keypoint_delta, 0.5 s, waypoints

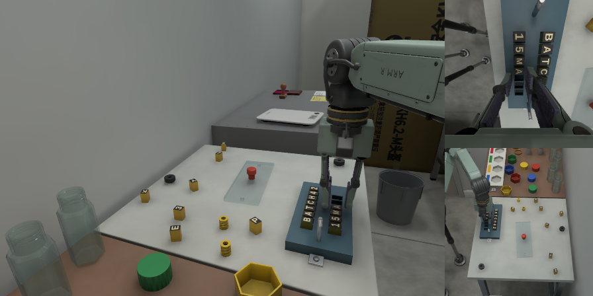R 205 284 455, 0 100 0, -92 0 39, 26. Base. Camera 332, -2 36 93, 100 5 0

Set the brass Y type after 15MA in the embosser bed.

R447477521504501493498501508 B500500500
